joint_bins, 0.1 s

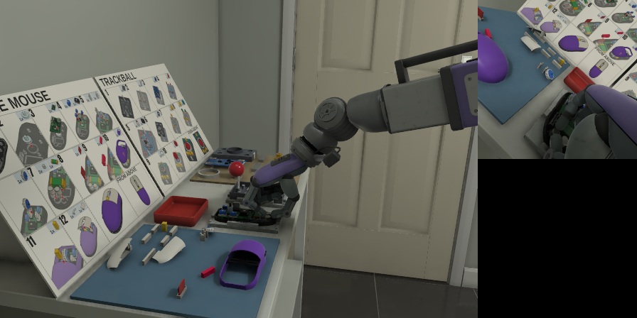R joints 6 72 76 32 -42 -50, 677 19 14, 3 5 -100, 90 44 5, 0, tips 18 36 104, 19 58 104, 7 32 70, -7 28 66, -16 31 57. Torso joints 698. Base. Camera 338 726 371, 48 -83 -29, -87 -50 1

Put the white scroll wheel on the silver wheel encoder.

128 128 128 128 128 128 0 128 128 128 128 128 128 128 129 130 128 128 130 128 128 130 128 128 128 128
